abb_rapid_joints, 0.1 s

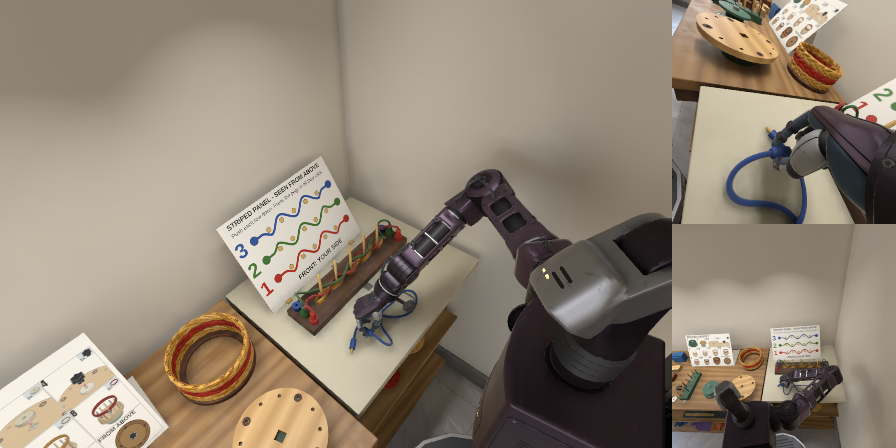R joints 83 60 -121 116 52 -21 41, 410 -134 50, -13 16 -98, 77 64 0, 2, tips 8 28 104, 21 47 106, 6 37 53, -8 34 48, -18 35 43. Torso joints 652. Base. Camera 155 301 908, 43 -59 -68, -84 -53 -8
MoveAbsJ [82.5,59.6,-120.7,116.0,52.2,-21.5,40.8], vmax, fine, tool0;
g_MoveTo 1.6;
Set_thumb [8.5,27.9,103.7];
Set_index [21.5,46.9,105.6];
Set_middle [5.6,37.4,53.0];
Set_ring [-8.1,34.4,48.1];
Set_little [-18.3,34.7,43.4];
Set_torso [651.5];
Set_base [0.0,0.0,0.0];

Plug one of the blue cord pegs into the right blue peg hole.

MoveAbsJ [89.1,56.7,-129.6,114.0,63.3,-15.8,28.7], vmax, fine, tool0;
g_MoveTo 0.0;
Set_thumb [13.3,43.1,98.8];
Set_index [16.2,32.4,98.8];
Set_middle [5.6,37.5,52.8];
Set_ring [-8.2,34.9,47.6];
Set_little [-18.0,34.8,43.1];
Set_base [-0.1,0.1,0.0];
